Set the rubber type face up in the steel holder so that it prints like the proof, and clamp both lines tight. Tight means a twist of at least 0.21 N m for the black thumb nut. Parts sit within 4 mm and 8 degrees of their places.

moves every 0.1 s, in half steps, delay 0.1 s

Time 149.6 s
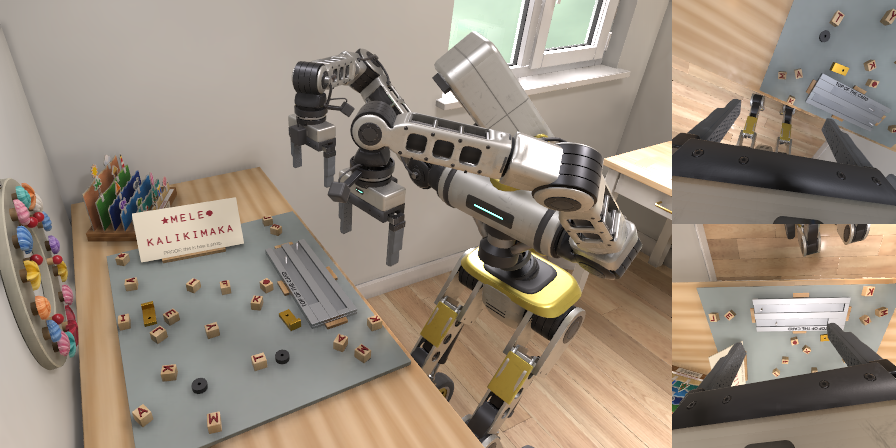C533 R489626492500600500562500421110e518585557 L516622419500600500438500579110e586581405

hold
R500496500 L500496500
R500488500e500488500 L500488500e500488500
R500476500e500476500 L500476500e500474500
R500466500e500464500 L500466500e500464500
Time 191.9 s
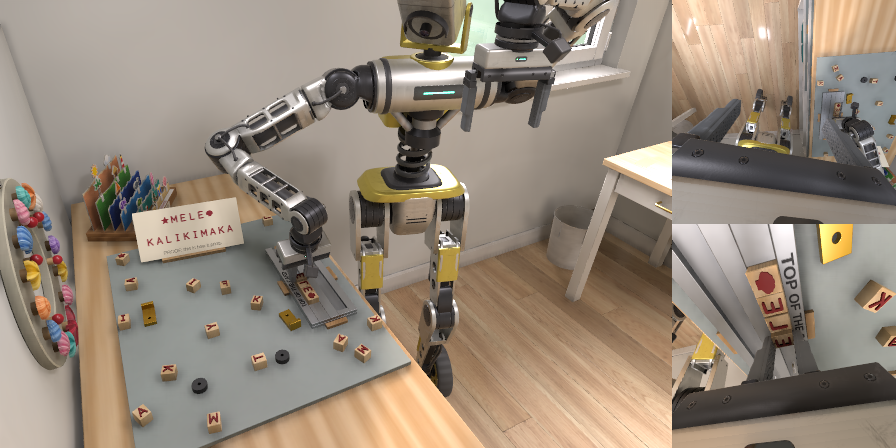C533 R481683471486595528410500456025e439618507 L571576441500600500401500485110e617535494

R501504496
hold
hold
R500500500500500500513
hold
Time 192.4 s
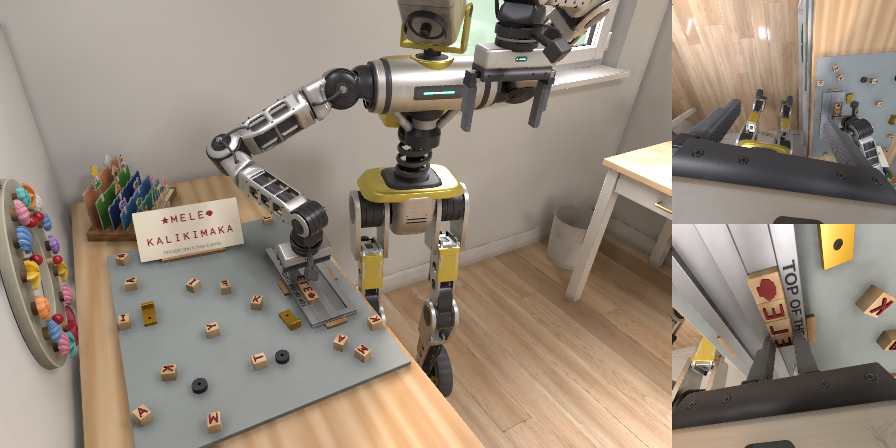C533 R481684471486595528410500456025e440619507 L571576441500600500401500485110e617535494

hold
hold
R500498500
R500488500
R500474498
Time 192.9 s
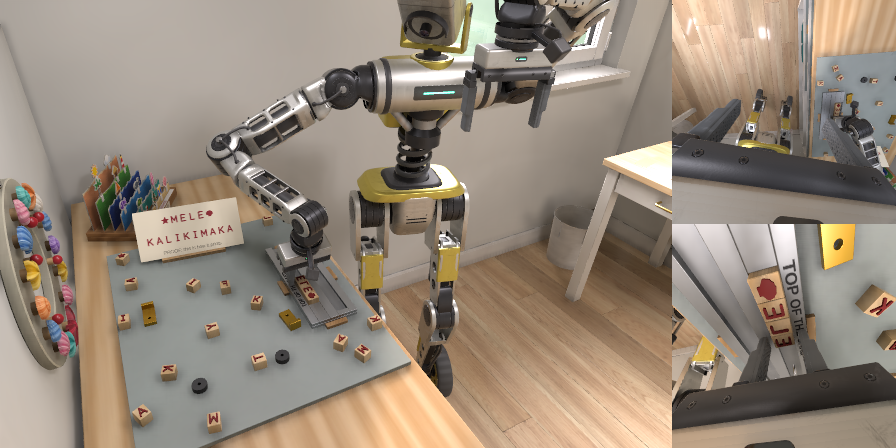C533 R481683471486595528410500456038e440619507 L571576441500600500401500485110e617535494

R506470491498506498500
R515472481496512499503
R526482464493524497500
R538494446489536496500
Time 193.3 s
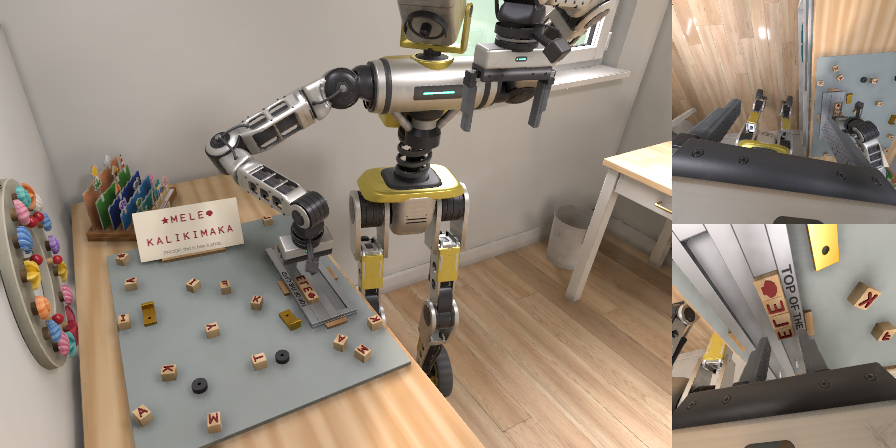C533 R483677468489596527407500462041e440618506 L571576441500600500401500485110e617535494

R548500430485544497500
R552500421483550497500
R555500416482552499500
R555500414482552499500
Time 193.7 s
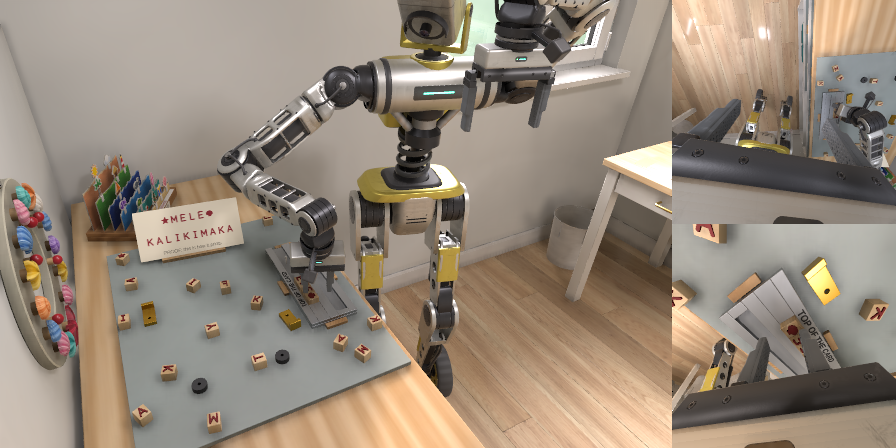C533 R494677452499598518400500496041e447625499 L571576441500600500401500485110e617535494

R553502416482552501500
R551502417480552504500
R551500415481552506500
R549498417483552507500
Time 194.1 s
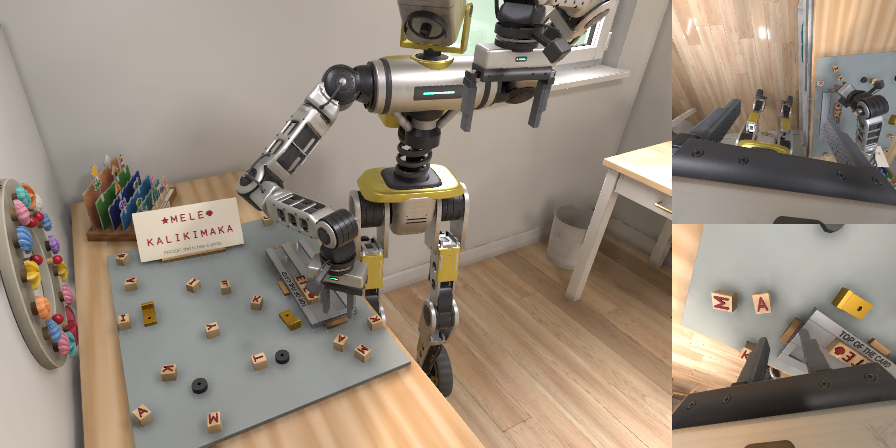C533 R505677434502600504406500535041e459632489 L570576441500600500401500485110e617535494

R545500426485546509500
R537504438487540509500e549492458
R524512457491528506500e531490470
R513516473494518503500
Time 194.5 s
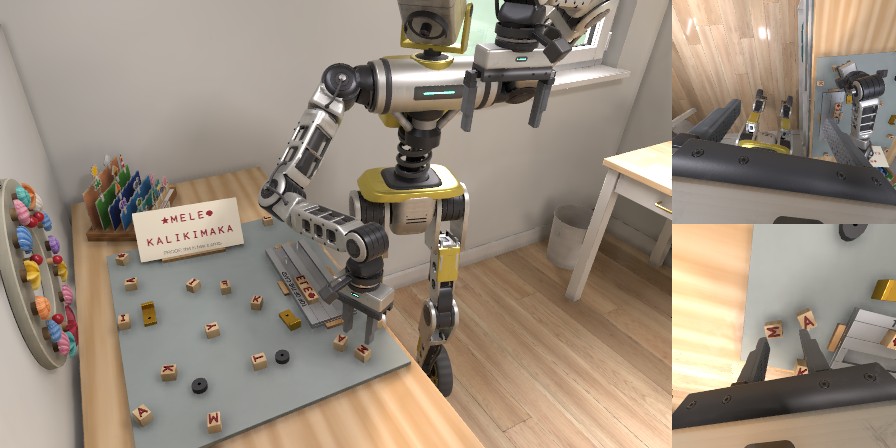C533 R514678419495600495423499563041e473633479 L571576441500600500401500485110e617535494

R508516486496508501500
R505510493498504500500
R500506498
hold
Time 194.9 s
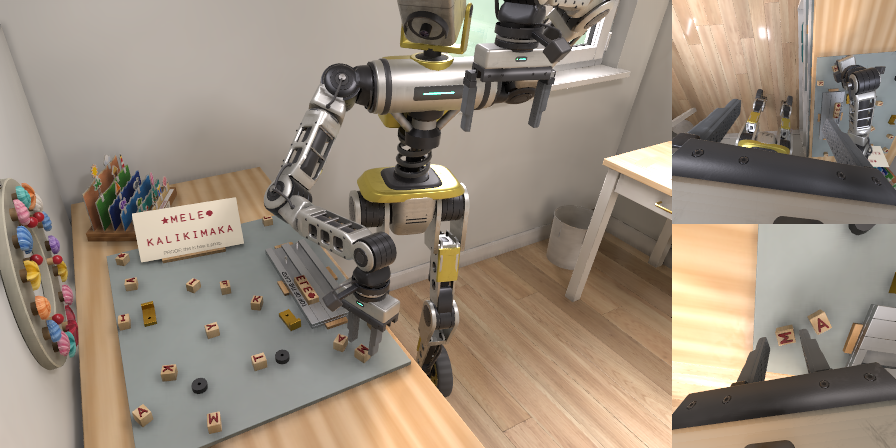C533 R516680416494600494427500568041e476633477 L571576441500600500401500485110e617535494

hold
R498514502
R499526504500502500500
R498526502
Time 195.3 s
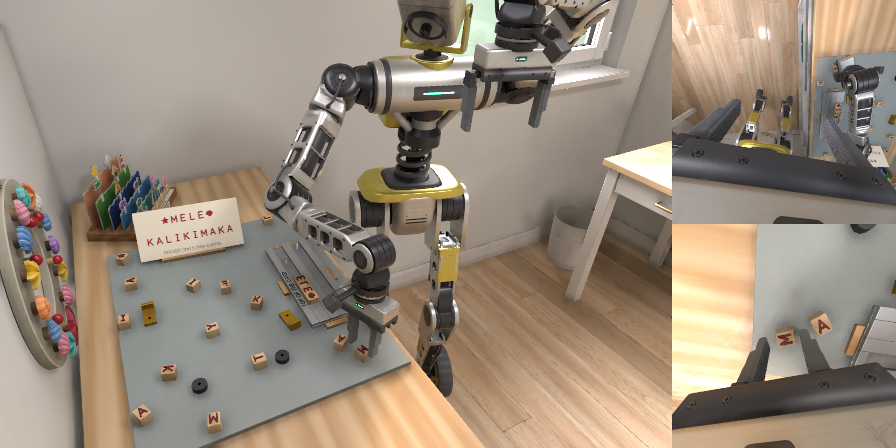C533 R515683416494600494427500568041e476633477 L571576441500600500401500485110e617535494

R500520500
R500512500
R500506500500500500460
hold
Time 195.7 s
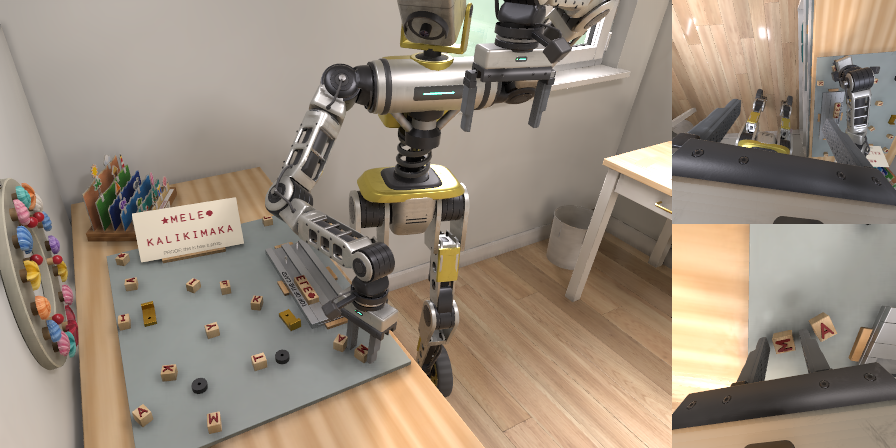C533 R515686416494600494427500569039e477635478 L571576441500600500401500485110e617535494

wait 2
R500498500
R500480502
R500460502500498500500
R497454505500490500500
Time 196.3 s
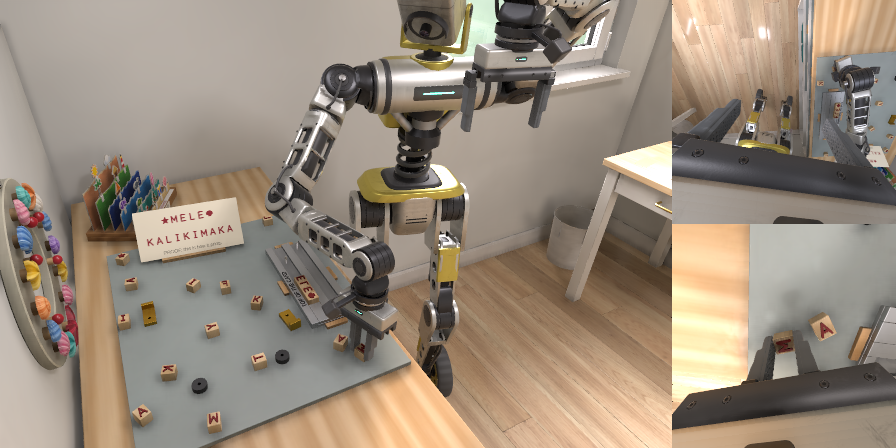C533 R515685417494600494427500569025e476634478 L571576441500600500401500485110e617535494

R494458509500478500500
R487472519500458500500
R481488530500436500500
R477498539502418500500
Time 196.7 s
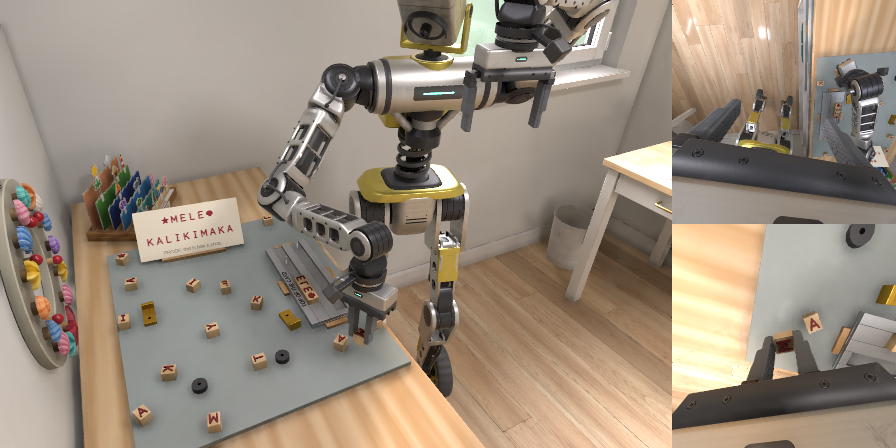C533 R514676419495600492416500555025e471631478 L571576441500600500401500485110e617535494

R474500544502410500500
R474502546500406500500
R474500546500404500500
R472500546502402502500
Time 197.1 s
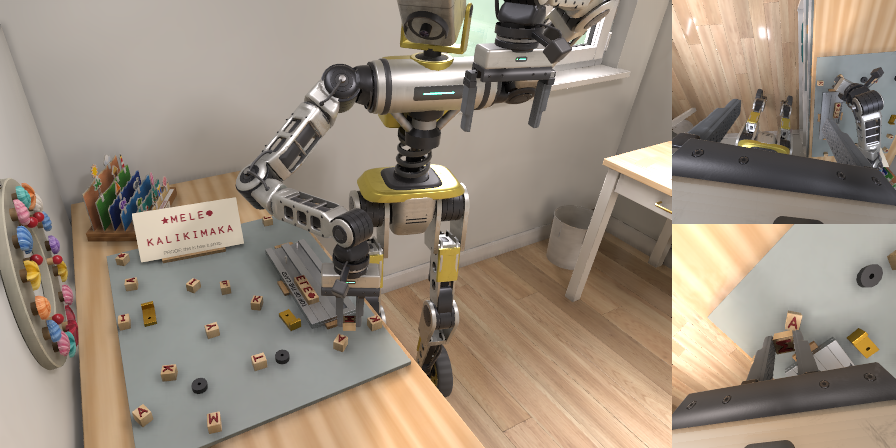C533 R509676428501600491400500493025e459627485 L571576441500600500401500485110e617535494

R472500546502402502500
R474500546500404500500
R475500548500404500500
R473500548502404500500
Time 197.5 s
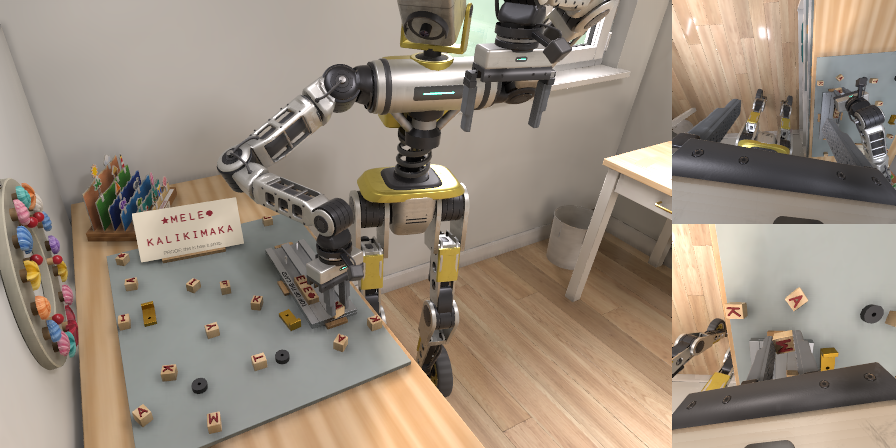C533 R503676438506600494430499428025e448620492 L571576441500600500401500485110e617535494

R472500546502404500500
R470502546500404500500
R471500548500402500500
R471500548502402500500
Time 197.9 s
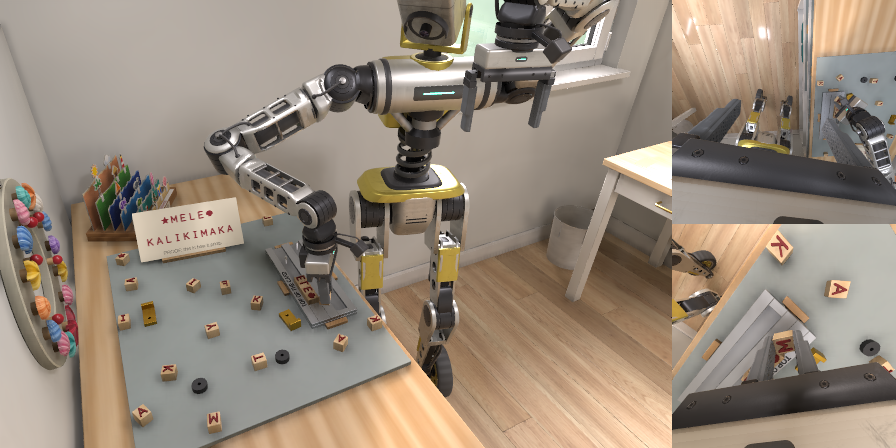C533 R497676448509600499495500400025e441612498 L571576441500600500401500485110e617535494

R471500548502404500500
R470500546500404500500
R470500546500402500500
R470500546500402502500
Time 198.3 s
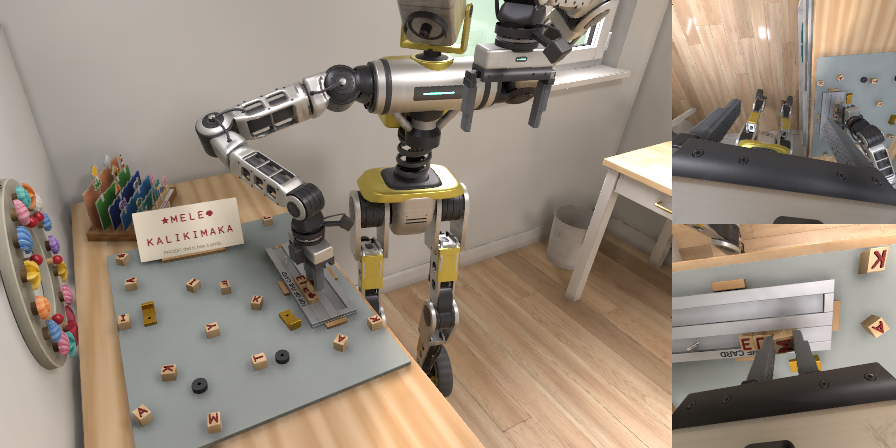C533 R490676458507600505562500422025e436605504 L571576441500600500401500485110e617535494

R470500546500404502500
R470500545500404500500
R470500545502404500500
R473502542502414500500
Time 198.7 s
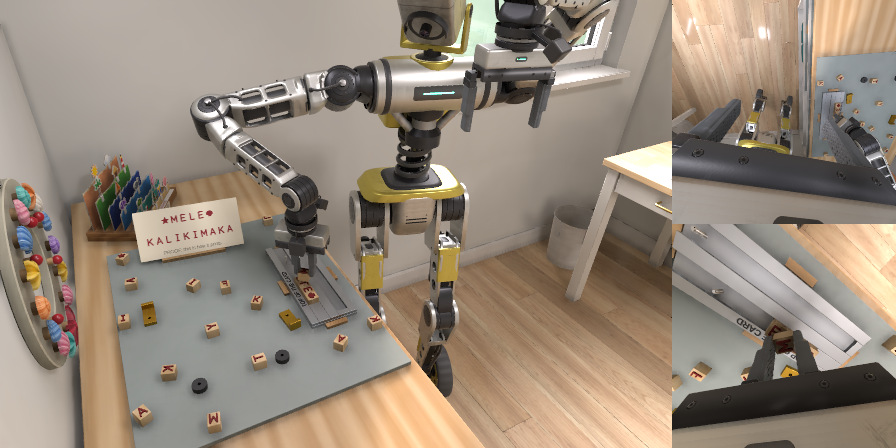C533 R484676469501600508598500483025e433597510 L571576441500600500401500485110e617535494

R476504535500426500500
R482510524500446500500
R489516514500468500500
R495520507500484500500
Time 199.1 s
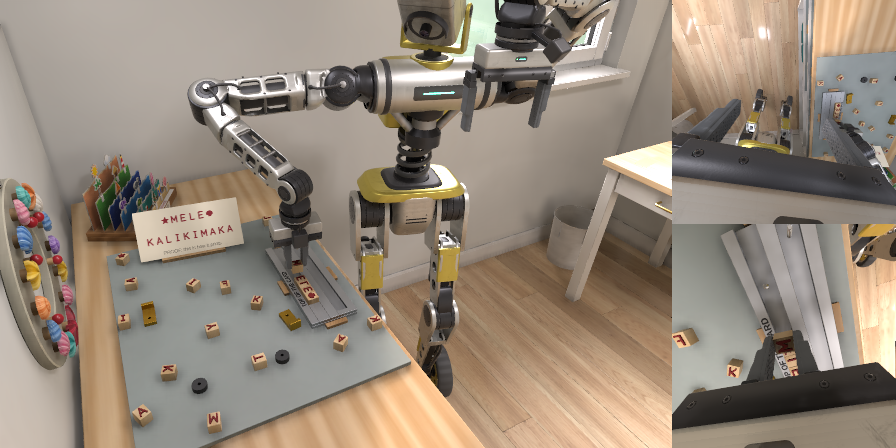C533 R479677476497600508593500537025e431591514 L571576441500600500401500485110e617535494

R498520502500492500500
R500514500
R500508500
hold
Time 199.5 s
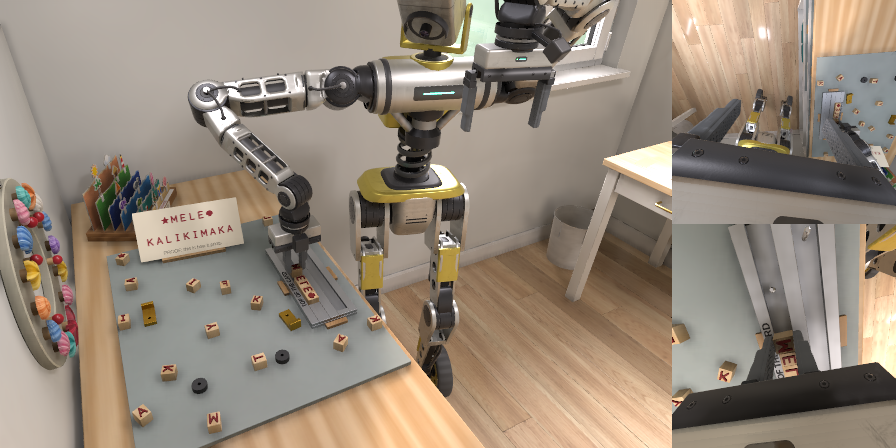C533 R478681477496600508590500544025e431592513 L571576441500600500401500485110e617535494

hold
hold
R500502498
R501506496
R503510493
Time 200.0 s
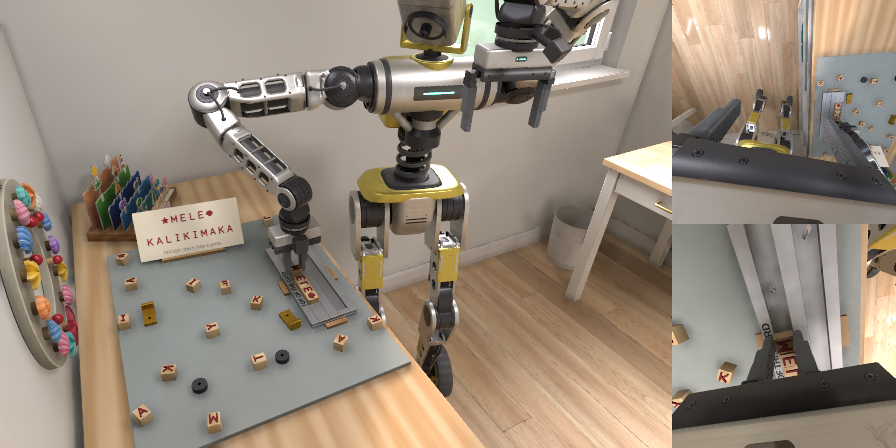C533 R478682477496600508590500544025e431592513 L571576441500600500401500485110e617535494

R503512493
R503510493
R503508495
R501504496
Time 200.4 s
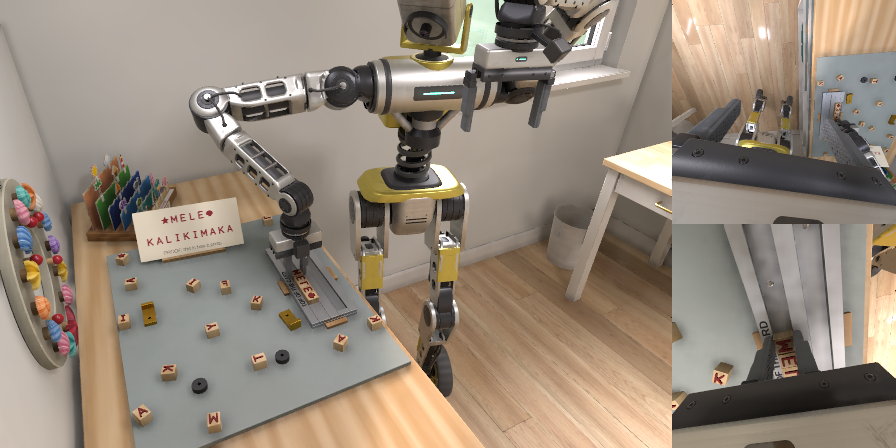C533 R479684476496600508590500544025e432595512 L571576441500600500401500485110e617535494

hold
hold
R500502500500500500513
hold
hold
